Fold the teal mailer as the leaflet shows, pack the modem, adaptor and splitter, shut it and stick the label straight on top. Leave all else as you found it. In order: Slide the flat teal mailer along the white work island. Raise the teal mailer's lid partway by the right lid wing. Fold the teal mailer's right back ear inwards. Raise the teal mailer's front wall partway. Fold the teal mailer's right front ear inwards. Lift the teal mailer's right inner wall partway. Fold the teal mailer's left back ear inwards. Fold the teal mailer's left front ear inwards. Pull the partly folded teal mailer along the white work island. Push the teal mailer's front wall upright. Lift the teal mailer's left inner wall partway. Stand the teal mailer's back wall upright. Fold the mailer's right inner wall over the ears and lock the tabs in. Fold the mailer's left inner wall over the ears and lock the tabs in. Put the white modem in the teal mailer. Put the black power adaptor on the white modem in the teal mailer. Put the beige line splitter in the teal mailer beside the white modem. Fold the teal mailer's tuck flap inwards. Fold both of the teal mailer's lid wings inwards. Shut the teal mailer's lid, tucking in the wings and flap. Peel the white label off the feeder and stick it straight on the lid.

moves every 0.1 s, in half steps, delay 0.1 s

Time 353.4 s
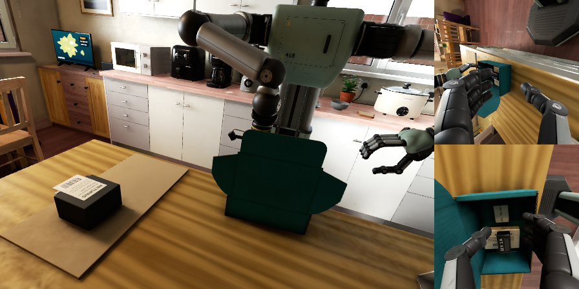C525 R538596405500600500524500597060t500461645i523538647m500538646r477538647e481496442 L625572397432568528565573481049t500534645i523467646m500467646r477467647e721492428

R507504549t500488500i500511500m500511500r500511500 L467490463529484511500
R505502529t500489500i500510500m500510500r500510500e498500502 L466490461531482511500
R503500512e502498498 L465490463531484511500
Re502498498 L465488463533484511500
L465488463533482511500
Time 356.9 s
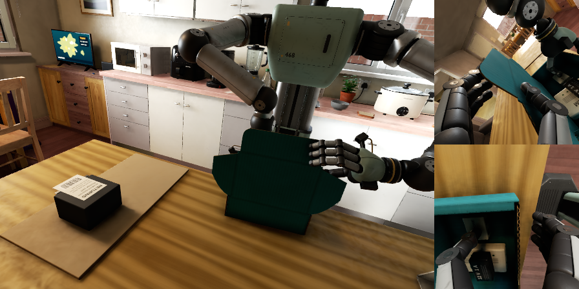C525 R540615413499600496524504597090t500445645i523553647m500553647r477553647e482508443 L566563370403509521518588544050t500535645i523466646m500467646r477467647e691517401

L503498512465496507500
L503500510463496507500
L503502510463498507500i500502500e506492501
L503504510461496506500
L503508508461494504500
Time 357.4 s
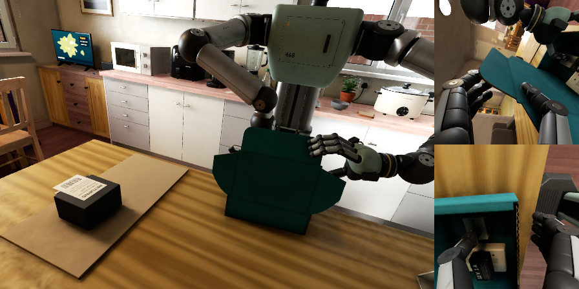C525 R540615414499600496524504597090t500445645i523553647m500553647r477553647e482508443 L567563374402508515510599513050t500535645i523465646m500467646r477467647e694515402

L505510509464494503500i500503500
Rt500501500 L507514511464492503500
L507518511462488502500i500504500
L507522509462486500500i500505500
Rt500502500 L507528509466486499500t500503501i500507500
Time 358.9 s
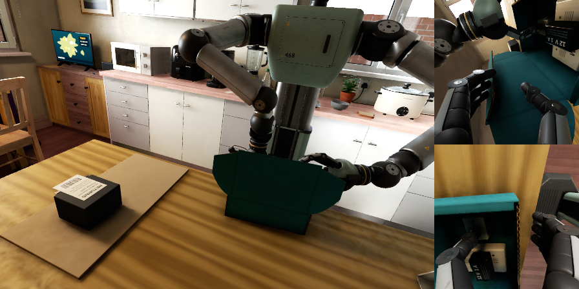C525 R540615413499600496524504597090t500445645i523553647m500553647r477553647e482508443 L569582382400508496509589456052t500535645i523474646m500466647r477461647e694524406

Li500494501r500511499
Li500494501r500512499
Li500496500r500512498
Lm500500499r500513498
Lm500499500
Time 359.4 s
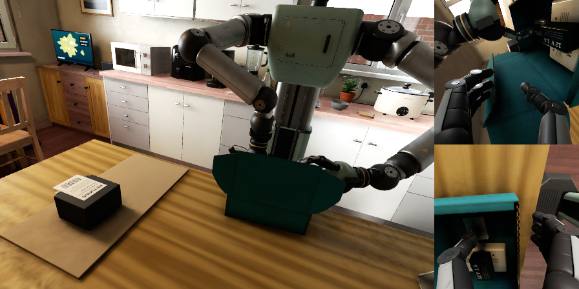C525 R540615413499600496524504597090t500445645i523553647m500553647r477553647e482508443 L569583382400508496509589455049t500535645i523468647m500469647r477465647e694525406

L500504500r500512498
Rt500502500
hold
hold
hold
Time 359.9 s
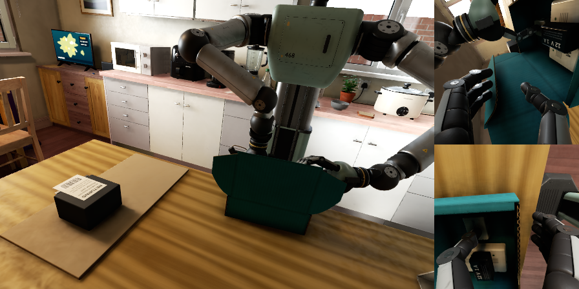C525 R540615413499600496524504597090t500445645i523553647m500553647r477553647e482508443 L569583382400508496509589455050t500535645i523467646m500467647r477468646e694525406

Rt500503501m500499500 L500494498
R498512504t500505501i500496500m500496500r500496500 L501482494504500498500
R498504504t500508500i500493500m500492500r500493500 L501466486508500499500
R497492506t500511500i500490500m500490500r500490500 L502454480514500499500r500506499
R497470506t500512500i500489500m500489500r500489500 L506448478522502500500r500504499
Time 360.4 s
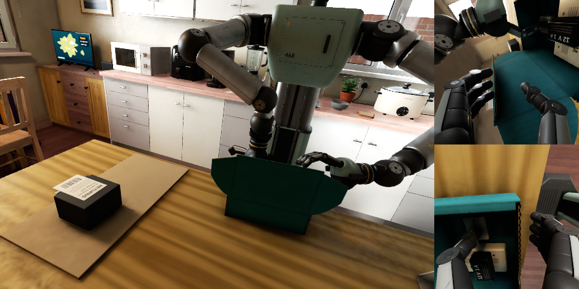C525 R540615413500600498524502597078t500450645i523547647m500546647r477547647e482508443 L569577379400509497509591461050t500535645i523467646m500467647r477472646e696521406

R500448504i500489500m500489500r500488500e494462495 L512448481526504500500r500502499
R500436504t500506500i500490500m500495500r500490500 L528454485522504502500r500500499
R497434506t500506500i500495500m500495500r500495500 L544470486516504502500r500495501
R488436503500500496500t500504500i500496500m500496500r500497500 L560482484506504499500r500493502
R472440501499502490500t500505500m500496500r500498500 L568492482498504498500
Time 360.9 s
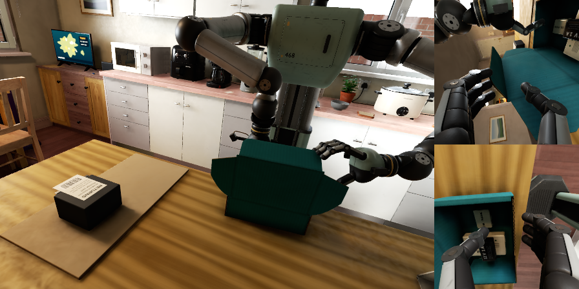C525 R539599414501600500524500597058t500460645i523535647m500535647r477535647e479497444 L579567374400509502509597476050t500535645i523467646m500467647r477470646e703513409

R445446505496502480500t500505500 L560494484488508495500
R423454507495502471500t500502500i500498500 L546496486481510490500
R409458503493504467500t500509499i500495499m500495499r500495499 L535496487475512488500
R408458495491504465500t500502500i500500499m500499500r500499500 L531498487471514485500e503466492
R418460476493502465500i500501500m500501500r500501500 L529496487469514483500e501468492
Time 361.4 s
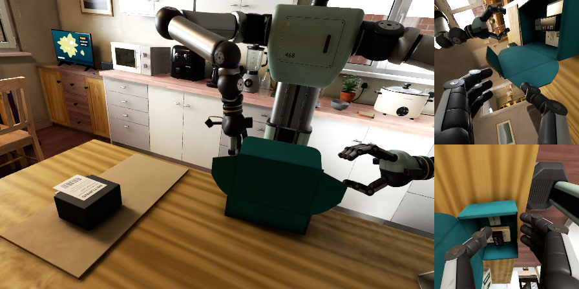C525 R520586414527596494527499596047t500467644i523531646m500531646r477531646e456493472 L592566369402519508514590458050t500535645i523467646m500467647r477468647e708505411

R426458455493504465500 L532496485469516483500
R438460436493504465500 L531500487471516483500
R445462422495504467500 L532498485471514485500
R449464423495504469500 L527496487469516485500
R456466434494504473500 L521496490469516483500
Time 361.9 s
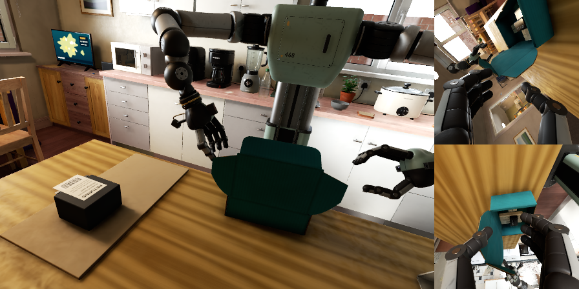C525 R503575396555583487529495596050t500466645i523533647m500533646r477533647e454493477 L600566365408536514518571432050t500535645i523467646m500467647r477467647e709498411

R470476455496504482500e511496471 L511498495471518483500
R484486476499502490500 L502502500473520485500
R495492493498500496500 L492504501473520487500
R498498500 L488504501473522487500
L486504503473522485500
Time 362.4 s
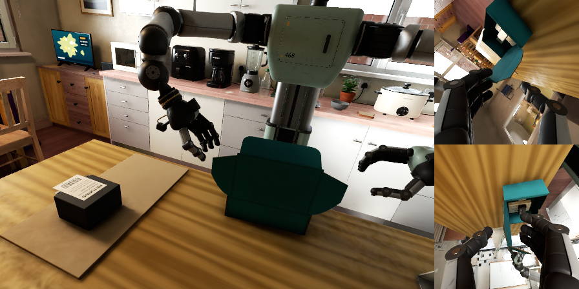C525 R498571389563577485530494595050t500466645i523533647m500533646r477533647e455492474 L600567364417552518511548413050t500535645i523467646m500467647r477467647e706494407

L486504503473522485500
L486504503473522487500
R502498504 L488504503473522487500
L487504505473522485500e472480477
L488502503473522485500e472474473
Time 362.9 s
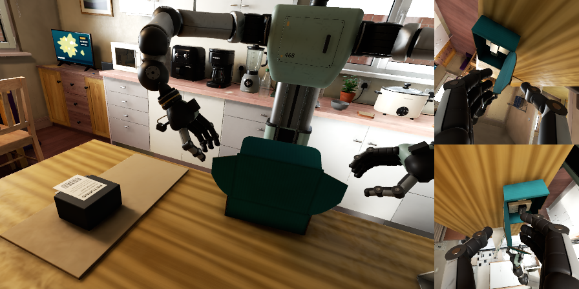C525 R498571389562577485530494595050t500466645i523533647m500533646r477533647e455492474 L597569364428567519496523403050t500535645i523467646m500467647r477467647e700490402

L488502503475520488500
L488504503477518488500
L492504503483514490500
L494500501488508495500
L500500502494504497500
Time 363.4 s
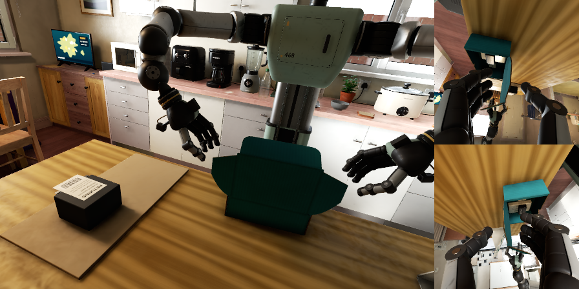C525 R498571389562577485530494595050t500466645i523533647m500533646r477533647e455492474 L594570364437576515483506402050t500535645i523467646m500467647r477467647e695486398

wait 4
L500498504
hold
L500496504
hold
hold
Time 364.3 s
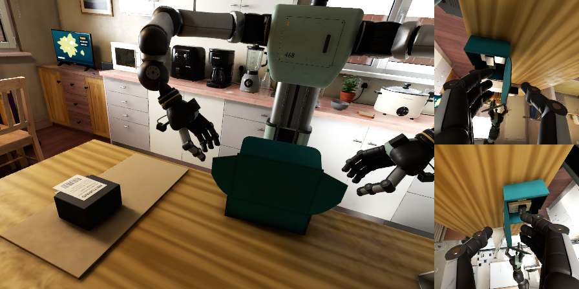C525 R498571389562577485530494595050t500466645i523533647m500533646r477533647e455492474 L594570364438577515483505402050t500535645i523467646m500467647r477467647e695486398

hold
R506506501t500503500i500497500m500497500r500497500 L496506504t500496500i500503500m500504500r500504500
R512514499500502500500t500507500i500493500m500493500r500493500 L488514503t500492500i500507500m500507500r500507500
R520526496t500510500i500490500m500490500r500490500 L478524504500502500500t500489500i500510500m500510500r500510500
R529534495t500512500i500489500m500489500r500489500 L471532505t500488499i500511500m500511500r500511500
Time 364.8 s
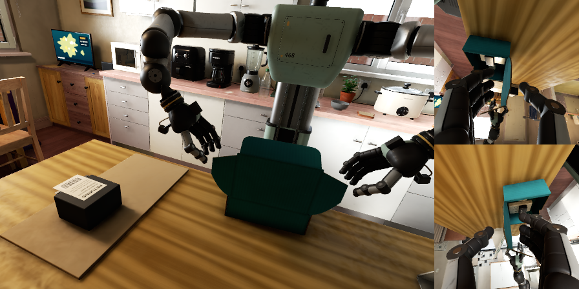C525 R501574388562577485531494595039t500471645i523527647m500527646r477527647e456494473 L591573365438577516482505402038t500529646i523473646m500473647r477474647e693487396

R533538493t500512500i500488500m500489500r500489500 L469538507t500488499i500511500m500512500r500512500
R531536495500502500500t500506500i500496500m500496500r500496500 L469536509t500494500i500510500m500506500r500506500
R528532497502504500500t500508498i500495499m500496499r500495499 L471532509502496500500t500495500i500505500m500506500r500506500
R524524500504508498500t500501500i500498500m500499500r500499500 L479526510504492500500t500499500i500500499m500501500r500501500
R516516504506516497500t500503500i500496500m500496500r500496500 L487516511506486499500t500492498i500503499m500505499r500505499
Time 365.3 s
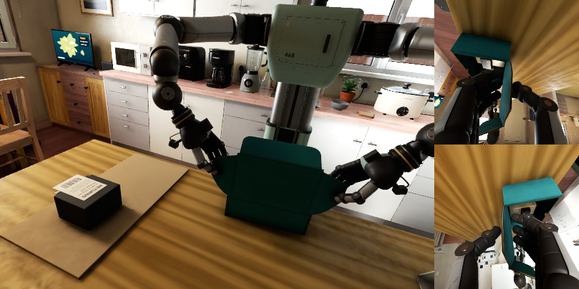C525 R509584386562577484534492594018t500482644i523516646m500518646r477517646e458500470 L583583366437576516484507402016t500518645i523484646m500484647r477485647e686492392

R505506507510522497500t500502501r500496501 L497506510510478497500t500498500i500501500m500502500r500502500
R499498510515526495500t500502500m500499500r500499500 L503498508514474497500t500497499i500500501m500502499r500502499
R497494510515528495500t500514494i500492497m500493497r500493497 L507496507514472497500t500492497i500503499m500505498r500505498
R497496510515528495500t500501500i500499500m500499500r500499500 L507496507514472497500t500486494i500507498m500508497r500508497
R497494508513526495500t500503499i500499500m500499500r500498500 L507494507514474499500t500490496i500504498m500505498r500505498
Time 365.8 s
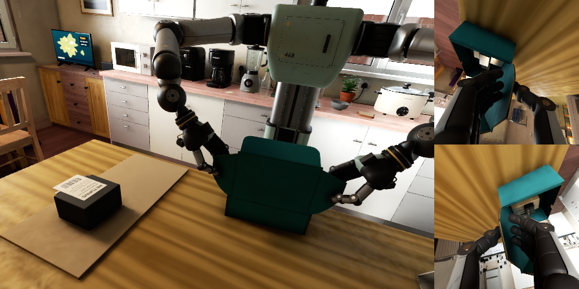C525 R509585388561577479555479581007t500488643i523510645m500512645r477514646e456503475 L584584368436577510508520402004t500512643i523488645m500490645r477487646e690494394

R497496506510518497500t500504498i500499499m500499500r500495498 L506496505510480499500t500496499i500502500m500502500r500506498e504496502
R499498506506510499500t500506497 L504496502506488499500t500499500i500499501m500500501r500505499
R498498504502506498500t500506498i500498500r500494498 Lt500500501i500498501m500499501r500505499
R498498504t500505499 L502498502502498500500t500501501m500498501r500505499
Ri500499500m500499500r500493498 L502496502500498500500i500498501r500504499
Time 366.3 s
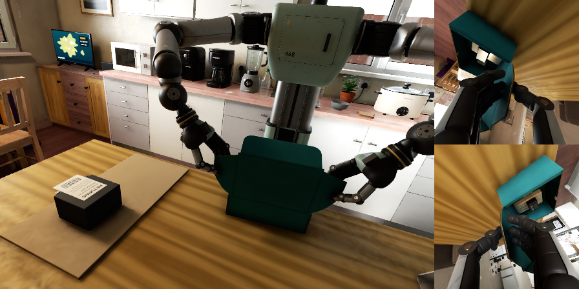C525 R509584388560576477562474574006t500488643i523509645m500512645r477515647e455503477 L584583368436576508518525405004t500513644i523488646m500491645r477486647e691494395

Rt500503499 Lt500501500m500498501
Rt500502499r500494498 Li500498501
Rt500501500i500501501m500501501r500495499 Lm500498500
Rt500499500i500502501m500502501 Lr500503499
Rt500499501i500502501r500496499 Lt500500499m500499500
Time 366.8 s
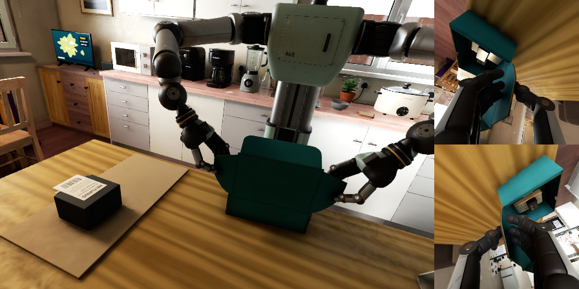C525 R509584388560576477562474574007t500487644i523510646m500512646r477515647e455503477 L584583368436577508519525405009t500515645i523486647m500489646r477486647e691494395

R502498504502508500500i500502501 L501498506502492500500i500499500
R503498508504516498500 L501498508504484500500r500502499
R507498515506524497500t500500499m500501501r500497499 L501496514506476501500t500499500
R508498517508532497500t500501499 L500496518508468499500t500497499i500501499m500501500r500504498
R510496517508536497500m500501500 L500496520510466501500t500494498i500502499r500505498
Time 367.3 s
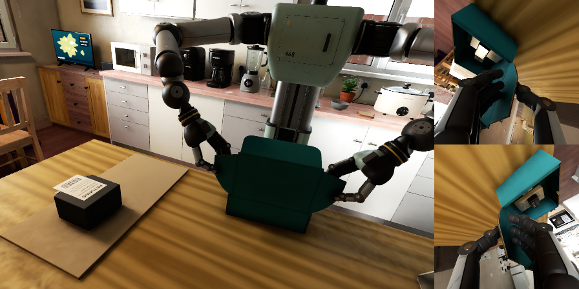C525 R510584390556577470573470561012t500484645i523511646m500513647r477515647e453505483 L584583370436577500535529411011t500517645i523486646m500488646r477486647e694495398

R511498515507536495500t500502500i500501500 L498496520510466501500m500502499
R513498513507534495500 L494496520508464501500r500506498
R513498513507534495500 L492496519508464503500
R515498513507536493500t500503499 L492496517508466503500
R517498512507536493500 L490498517508464503500i500501500r500506498
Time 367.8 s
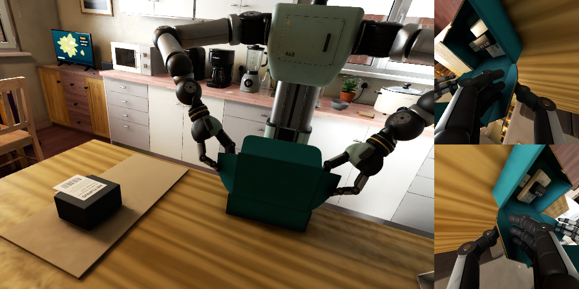C525 R513584393548577457588463531013t500483646i523512646m500514646r477516648e451507491 L583583375438577485561536430008t500516645i523487646m500490645r477486647e697498400

R517498510507534493500 L488498517508464503500
R519498508507536493500 L486496517510464505500e485504489
R520498506505536492500e500506502 L487498515508466505500
R520500506505534492500 L487498513506466505500t500496499
R516500504503526494500 L487498511506472503500
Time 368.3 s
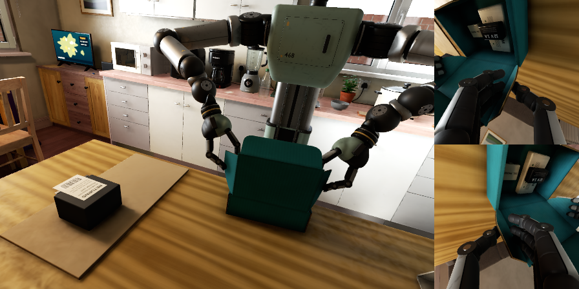C525 R517583395537577447590457499013t500483645i523512646m500514646r477516648e451509494 L580582378442576470579543457007t500515644i523488646m500490645r477486647e693500398

R514498503502518496500t500503499i500499500 L491498509504482502500i500499500
R508498501502510498500t500504499 L495498506502490502500t500498500m500500501
R504500500 Lm500499501
Lr500504499
Rt500503499 Lt500499499i500499500
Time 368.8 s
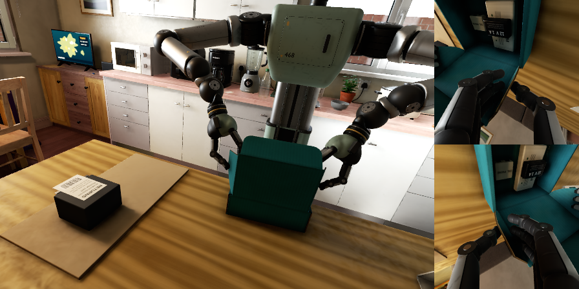C525 R519583395533577445589455491012t500484645i523511646m500514646r477516647e451510494 L579582379444576467582545465008t500515645i523487646m500489646r477487647e691500396

Rt500502499 Lt500499500m500499500r500503499
Ri500501500
L500500500t500499500i500499501r500502499
hold
Rt500504499i500499500m500499500r500495498 Lt500499500
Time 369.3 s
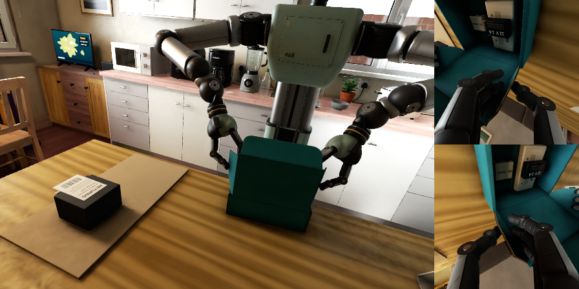C525 R519583395533577445589455491011t500484645i523511646m500513646r477516647e451510494 L579582379444576467582545465010t500516645i523486647m500488646r477487647e691500396

L500500502m500499500
Rt500505499
Lr500502499
R504498502498500500500t500502499r500497499 L500500504t500499500r500501500
R508498503t500499500r500499500 L495498508498502500500t500499500m500501500r500500501
R516498504496496502500i500501500m500501500r500501500 L489498511494506499500t500501500i500499500m500499500r500499500
R526496504492492503500t500499500i500502500m500502500 L482496516490510501500
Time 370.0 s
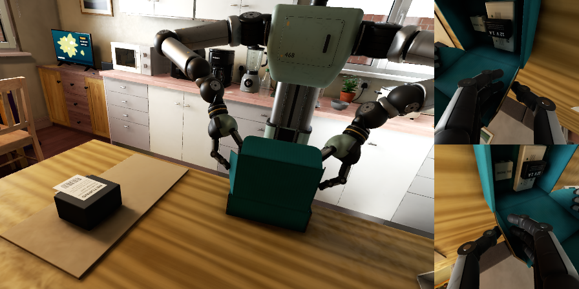C525 R520583395533576444589456493012t500483645i523511646m500513646r477516647e451510494 L578582380444576467582544463011t500517645i523485647m500488646r477487648e691501396

R531496507487486505500t500499500r500502500 L478496520488514501500t500501500i500498500m500498500r500498500
R533496507485480509500t500499500i500502500m500502500r500502500 L474496522484518500500t500501500i500498500m500498500r500498500
R531498509483476510500t500496499i500506500m500505500r500505500 L476496520480524498500t500504499i500495500m500495500r500494500
R527498509483474512500t500493499i500511500m500509500r500507500 L482498518478528496500t500507499i500492500m500491501r500491500
R521500508483472514500t500490498i500513500m500511500r500509499 L484500517478528496500t500510498i500490500m500488500r500489499
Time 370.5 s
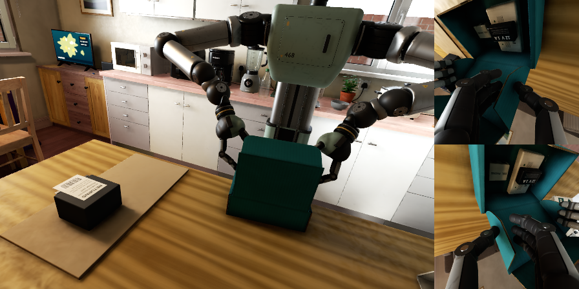C525 R527583397538571441592464516025t500476646i523517646m500519646r477521647e452512495 L572582384439571466573535441024t500525646i523480647m500482646r477481647e689504395

R519502508483470514500t500487498i500513500m500512500r500510499 L486502517478528496500t500512498i500489500m500487500r500489499
R515502507485474513500t500488498i500510500m500509500 L491502513480526496500t500511498i500491500m500490500r500491500
R510502505489482509500t500491499r500505500 L493502509486520499500t500508499r500494500e500498498
R502502504489484505500 L502502504490516501500
R487502507489480505500t500498500 L514502501490518501500
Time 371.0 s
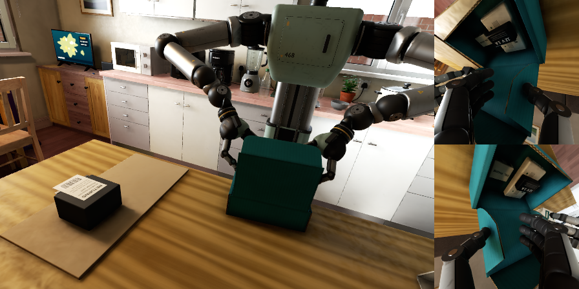C525 R531583398543568441589477539052t500461643i523531646m500531646r477531646e452513496 L570582387433568469559522422052t500539644i523469647m500469647r477469647e689505396

R475500512489476505500t500501501 L526502498488524501500t500499500
R470500515486472503500t500502501 L534502497486530503500t500498501
R466500515484468504500t500504501 L539502496485532505500t500497501
R464502515484468504500t500505501e495484516 L541500496484532504500t500496501
R461500508484468502500t500505501e495484508 L539500490484532504500t500496501
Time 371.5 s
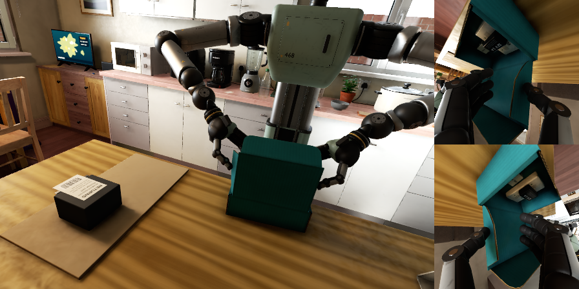C525 R523584401556562446576488564051t500462645i523532646m500531646r477531646e450510503 L579583386425562479536512407051t500537645i523468647m500469647r477468647e701502404

R456498500484468502500t500505500 L538498480484532504500t500496500
R452496495484468502500t500503500 L539496474485534507500t500497500
R451496491484468502500 L541496472485534507500
R453496491484468502500 L541496470485532507500
R453494491484468500500 L539496468485532507500
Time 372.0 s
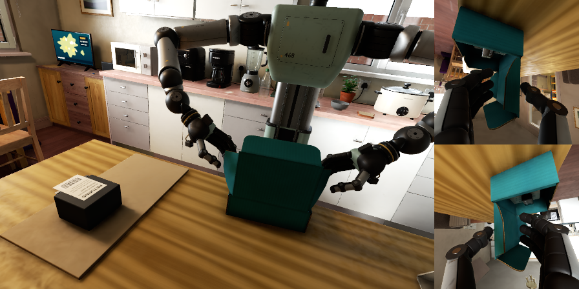C525 R510583400570556456553501585047t500466645i523532646m500531646r477531646e449507501 L589582379417556495505498400047t500534645i523468647m500469647r477468647e707499409

R455494486484466500500 L531494465485532509500
R464490474484466498500 L520490462487532509500
R469488463486466497500 L510488455489534509500
R476488458488468497500 L503488450491534509500e454494455
R482486460490470497500 L500486454493530507500
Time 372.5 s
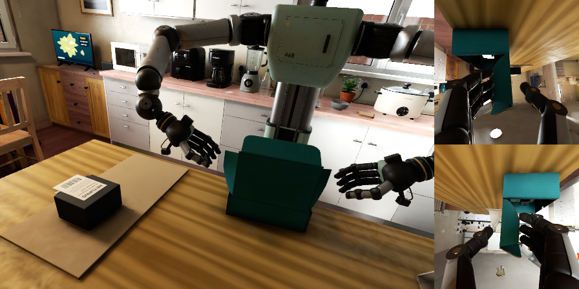C525 R500581393583549473524513596047t500466645i523532646m500531646r477531646e453506483 L594580368414549515475486404047t500534645i523468647m500469647r477468647e701498404

R487486469492476497500 L499488466493524505500
R492490483494486497500 L500492482496514504500
R496494498 L500494496
R500496504
L500498504500500500500
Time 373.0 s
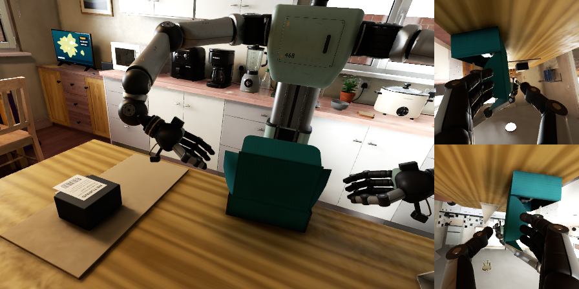C525 R498579388586547481512517598047t500466645i523532646m500531646r477531646e458504471 L594578363415547524464482408047t500534645i523468647m500469647r477468647e696497399

L500498502
hold
hold
hold
R504498504
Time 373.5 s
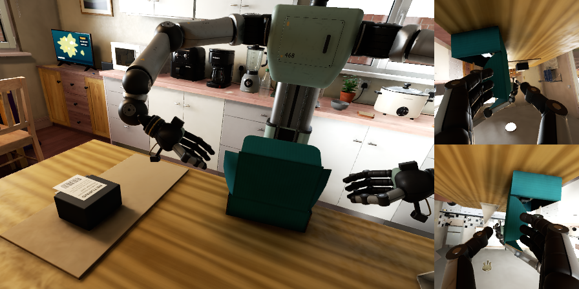C525 R498579388586547481513517598047t500466645i523532646m500531646r477531646e458504471 L594578362415547524464482408047t500534645i523468647m500469647r477468647e696497399

hold
hold
hold
R512498501496498502500 L497500512498498502500
R526498500494496501500 L490498523496496502500
R538496498494494501500 L477496526494498501500
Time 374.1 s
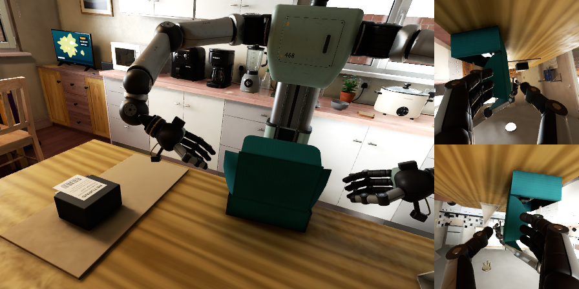C525 R500579388586547481511519598047t500466645i523532646m500531646r477531646e457504472 L593578364415547523465481408047t500534645i523468647m500469647r477468647e697498400

R547496496494492501500 L466496523494500501500
R548498505490486499500 L461498526492508503500
R547498513484480498500 L463498531487518507500
R547496515480474500500 L463496533485524509500
R549494513480470500500 L461494532483528510500
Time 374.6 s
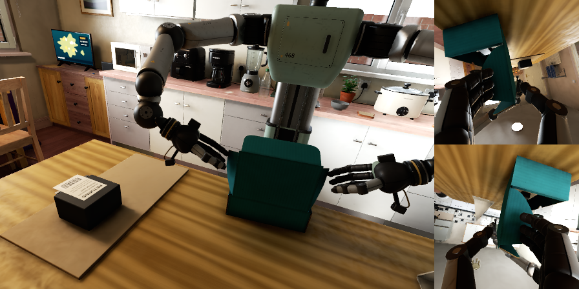C525 R512579388588545488498529596047t500466645i523532646m500531646r477531646e459504468 L584578371415546526459471414047t500534645i523468647m500469647r477469647e693499397

R547496509480472498500 L461494528481530510500
R541498508478474500500 L464496525479528508500
R531504515472482503500 L473502526475520508500
R520510526467492505500 L489508531471510507500e494492495
R511514533465498507500 L501512534467504509500
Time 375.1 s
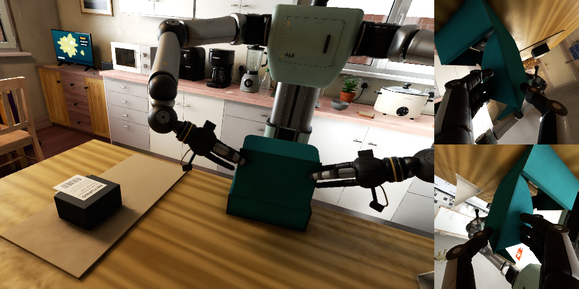C525 R522579391589545498477550584047t500466645i523532646m500531646r477531646e460502466 L575578378418545536444452433047t500534645i523468647m500469647r477468646e687497393

R509514535465500509500 L505514535463500509500
R507518533465502509500 L507518533463498509500
R507520529463502507500 L507520531465500507500e526520521
R506522527463500507500t500501500 L505522529465500507500
R506524527463500509500 L505524529463500509500
